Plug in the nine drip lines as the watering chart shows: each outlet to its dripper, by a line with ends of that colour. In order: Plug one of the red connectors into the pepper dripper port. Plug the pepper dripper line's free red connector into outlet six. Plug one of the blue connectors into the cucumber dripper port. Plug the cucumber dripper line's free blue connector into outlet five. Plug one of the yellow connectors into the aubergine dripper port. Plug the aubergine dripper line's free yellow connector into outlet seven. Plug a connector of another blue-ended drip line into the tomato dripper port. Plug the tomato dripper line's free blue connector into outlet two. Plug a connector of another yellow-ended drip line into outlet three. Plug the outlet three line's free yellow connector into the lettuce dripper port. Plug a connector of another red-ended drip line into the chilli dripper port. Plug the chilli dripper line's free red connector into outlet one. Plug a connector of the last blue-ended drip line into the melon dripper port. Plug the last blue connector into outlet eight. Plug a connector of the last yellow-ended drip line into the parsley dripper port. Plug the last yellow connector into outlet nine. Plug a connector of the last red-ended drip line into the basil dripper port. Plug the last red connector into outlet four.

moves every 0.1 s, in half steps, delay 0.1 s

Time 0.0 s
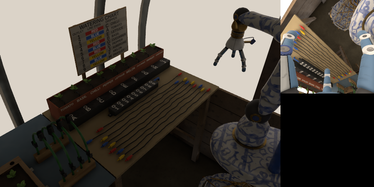C538 R616677538500600500459500409142t500418647i571541647m429541647e647614463

hold
B503501497
B509505491
B518509482
B528513473
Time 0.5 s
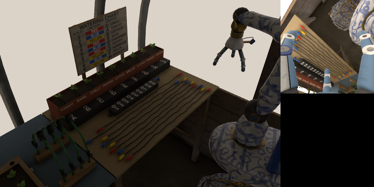C538 R615677539499600500457500410142t500418647i571541647m429541647e645614463

B535516466
B540518461
B544520458
B546521456
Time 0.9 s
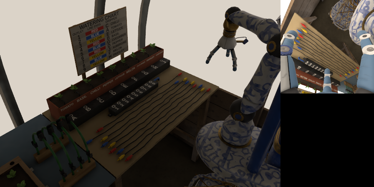C538 R605677542499600500447500415142t500418647i571541647m429541647e629614464

B545520456
B542519459
B538517463
B532514469
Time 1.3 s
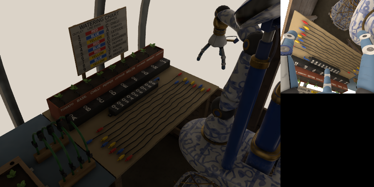C538 R595677548500600500437500423142t500418647i571541647m429541647e608614466

B524511477
B515507485
hold
hold
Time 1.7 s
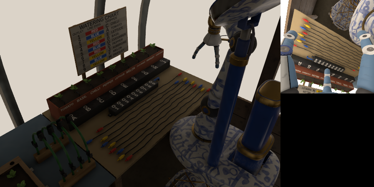C538 R590677551500600500432500427142t500418647i571541647m429541647e596614470

hold
hold
hold
hold
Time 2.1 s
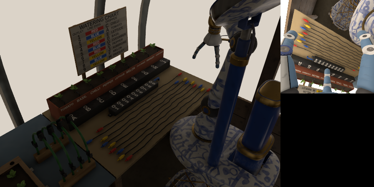C538 R591677551500600500432500427142t500418647i571541647m429541647e596614470

R489504496500508500500t500503500i498499500m502499500
R473512491500516500500t500508500i493496500m507496500
R452522487498528499500t500512500i490494500m510494500
R433530480497540498500t500511500i491495500m509495500
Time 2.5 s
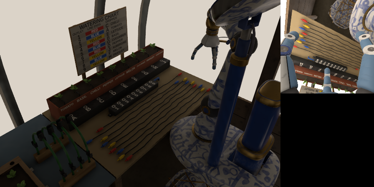C538 R586679549500600500426500433136t500424647i566538647m434538647e597614469

R415536475493548501500t500508500i491495500m509495500
R405540474492554502500t500506500i491495500m509495500
R400544473487556502500t500505500i491495500m509495500
R399546471485556503500t500505500i491495500m509495500
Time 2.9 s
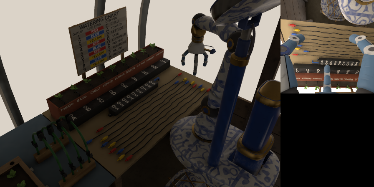C538 R567687543500600494406498466112t500435647i555532647m445532647e593614470

R399544471484554505500t500506500i491495500m509495500
R399544471484554505500t500507500i491494500m509494500
R399544471482554504500t500508500i491494500m510494500
R399544471483552502500t500508500i490494500m510494500
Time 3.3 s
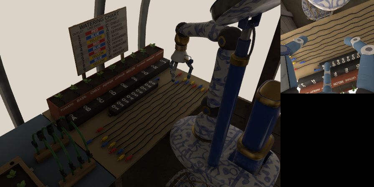C538 R545697536494598483400495508090t500442647i544525647m456525647e586613477

R401544472484552500500t500508500i490494500m510494500
R401544472483552497500t500508500i489494500m511494500
R405542474481552496500t500509500i489494500m511494500
R406540475478550494500t500512499i495497499m505497499
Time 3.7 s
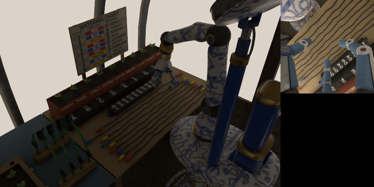C538 R523707529488596474412502547066t500452647i533519647m468518647e576613485

R411534475474550492500t500512499i495497499m505497499
R414532477474550490500t500512500
R418532479474550490500t500503499i492496498m508496498
R418532479474552490500t500516494i476486489m523487489
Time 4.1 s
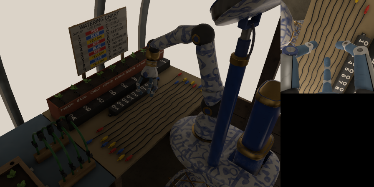C538 R504715523484591461436521574047t500467647i527515646m474515646e563617495

R419530477475554488500t500503500i500500501m499501500
R419530477476554486500t500512497i490494496m510494496
R419530477477556484500t500495503i513508505m487507505
R419530477477560484500
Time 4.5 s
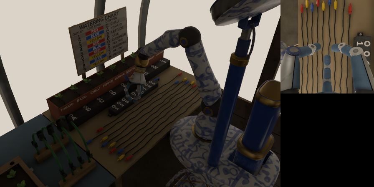C538 R486722518477585452474542587024t500476644i515509643m484509643e551622501

R419530477477562484500m490506504
R421530478478562485500
R421530478480560486500
R422532476482558487500
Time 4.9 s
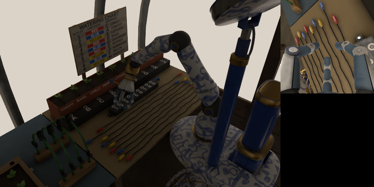C538 R468728512465580451521557579043t500470646i525515646m474515647e542628503

R423538477484550488500
R427542479487542490500
R436540482492530493500
R449536485496520495500
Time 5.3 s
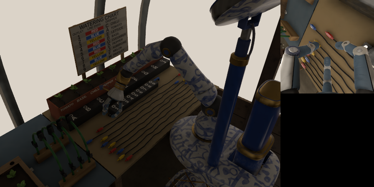C538 R451737507457578455551562559044t500470646i526515646m474515647e532634503

R464528491499514497500
R477518496501508498500
R490508497
hold
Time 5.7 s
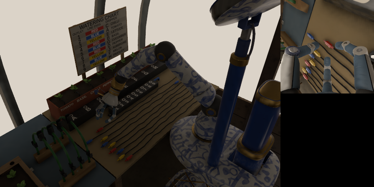C538 R444742505456579458558561554044t500470646i526515646m474515647e526639502

hold
R499498502
R498500499
R498506495
R497514489500498500500
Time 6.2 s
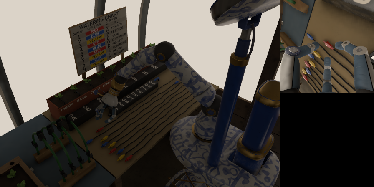C538 R444743505455579458558561554044t500470646i526515646m474515647e526640502

R494522483500494500500
R490526481499492502500
R494518487
R500506496500500500500
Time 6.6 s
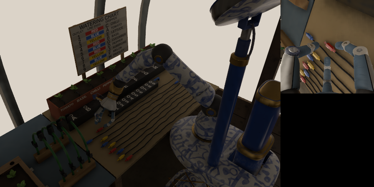C538 R442748501457579456555562556044t500470646i526515646m474515647e523643502

hold
hold
R496514491500498500500t500502500i498499500m503498500
R492526482500494500500t500504500i496498500m505497500
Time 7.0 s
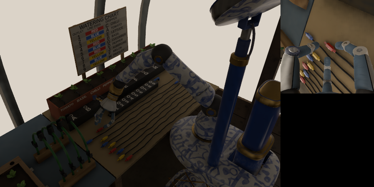C538 R442748501457579456555562556044t500470646i526515646m474515647e523643502

R493530484t500504500e481520496
R497526494500498500500t500504500i496498500m505497500
R499520497t500504500i496497500m505497500
R500512500t500504500m505497500
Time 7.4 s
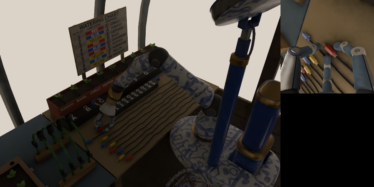C538 R441754498458579455554562558032t500475646i521512646m480511647e519647502

R501510498t500504500i497499501m505499500
Rt500504500i497500501m504500500
Rt500504500i497501501m504500500
Rt500504500i496501501m504500501
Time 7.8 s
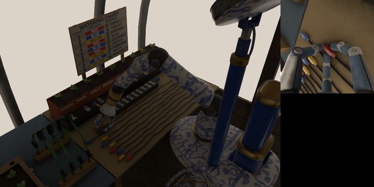C538 R441755498458579455554562558021t500480646i517507646m485506646e519648502

Rt500504500i496501501
Rt500504500i500504501m499503501
Rt500504500
Rt500504500
Rt500504500
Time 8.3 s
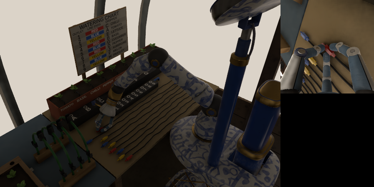C538 R441755498458579455554562558015t500486646i516506646m487506646e519648502

Rt500504498i492498498m507497497
hold
Rt500504498m508497497
hold
Rt500504498
Ri493499497
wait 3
R500494500
R500482500502498501500
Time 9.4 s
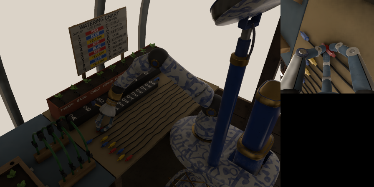C538 R441755498458579455554562557011t500488645i515505646m488505646e519648502

R502464501508492502500
R503448502514486503500t500502500
R502434504525478509500t500502499i494499497m507498497
R502426504533472514500t500503499i492498497m508498496
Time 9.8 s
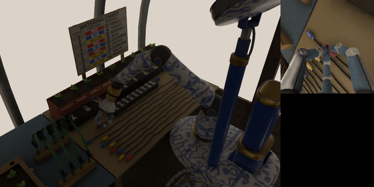C538 R442747498459581458547558567006t500492644i513505645m490504645e522643500

R504422505539468516500i492497496m509497495
R507422508545466518500t500503498i491497496m510497495
R514426515545466518500t500504498i490496495m511496494
R527432529544470516500i488496494m512496493
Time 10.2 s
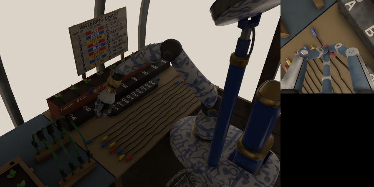C538 R443730500456586474521537590004t500493643i512505645m490503645e531632492

R543440550542476515500t500504498i488495494m513495493
R553450565541478512500t500505497i487495493m514495492
R554462583544480507500t500506497i486494492m515494491
R546472597546482503500t500506496i485494491m516494490
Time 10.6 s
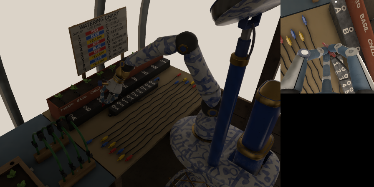C538 R453717513449586494500507600004t500494643i512504645m490503645e546622488

R530484609548480500500t500507496i484493490m517493489
R515492616552480497500i483493490m518493489
R504500619556478495500t500508496i482492489m519492488
R498504616560476492500
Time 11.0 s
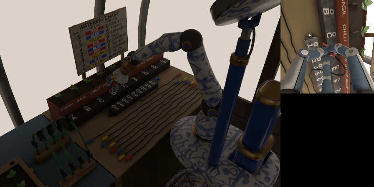C538 R458714538448584519484469594003t500495642i512504645m490503645e550620489

R494518604558476491500
R487534587556474490500
R482550564551476492500t500507495
R481562542545478493500
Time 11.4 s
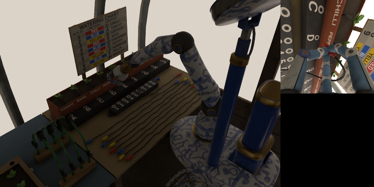C538 R456719560447574542464436567003t500495643i512504645m490503645e543624493

R483560525538480494500
R485552514528484495500
R492538507517490498500
R495524504510496499500
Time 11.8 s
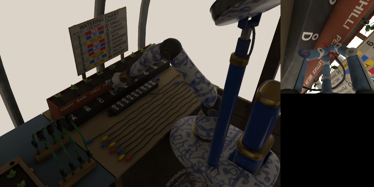C538 R452730566444564552453423544003t500495642i512504645m490503645e531632494

hold
hold
hold
hold
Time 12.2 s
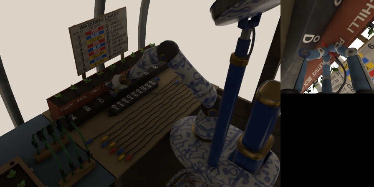C538 R452732566443563553452422541003t500495642i512504645m490503645e529634494

R500502500
R502506501
R503510499499500497500
R504514498499500493500
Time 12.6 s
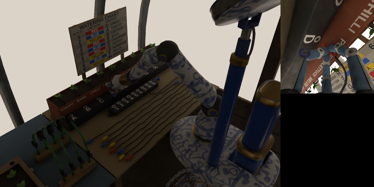C538 R452733566444563553452422541003t500495642i512504645m490503645e528635494

R504518498499500493500
R503518499500500496500
R502516501
R501516498
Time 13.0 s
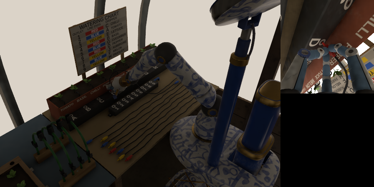C538 R453737566446565553449425541003t500495642i512504645m490503645e526636493

R501516498
R501516498498500499500
R500514500
R500512500
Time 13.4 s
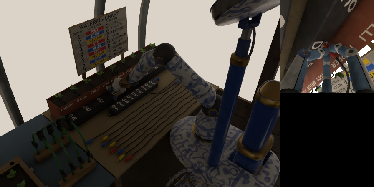C538 R453739566446565553449424541002t500497641i512505645m490503645e525638494

hold
hold
hold
R500504500
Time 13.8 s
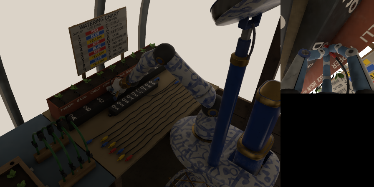C538 R453739566446565553449424541002t500497641i512505645m490503645e525638494

R502500501t500501500i487494493m513495492
R502496501494500494500t500492504i496500499m503501498
R502488501487500490500t500486505i503504501m495505501
R499474502481502485500i504505502m494506502
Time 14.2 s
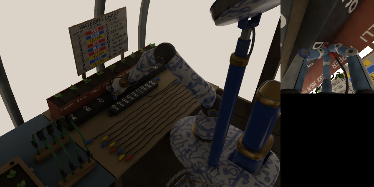C538 R453739566448569551447427544005t500493643i512504645m489503645e526637495

R498464503477504480500t500492502i504506502m494507502
R495474504476502482500t500497501i503504502m497503501
R494490506479502484500i501501500
R495498504487502490500
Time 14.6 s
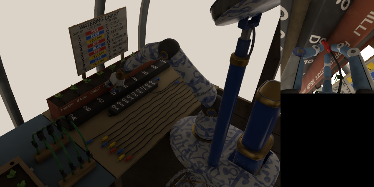C538 R453734566459582539439443556021t500482646i516510647m484510647e530635499

hold
Ri500499500
hold
hold
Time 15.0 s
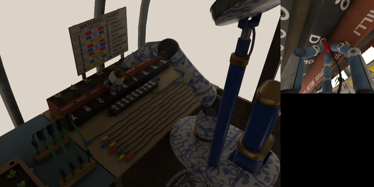C538 R452734566461585536438447558021t500482647i516509647m484509647e530636501

Ri494497499m506496499
Ri490494495m510494495
Ri490494495m510494495
Ri490494494m510494494
Ri490495494m510495494
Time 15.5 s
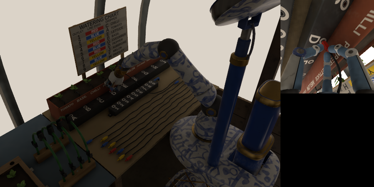C538 R452734566461585536438447558010t500482647i509505644m491505644e530636501

Ri490497494
Rm509498495
Ri491499495
Ri491499496
Rm509499496
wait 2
R498510499
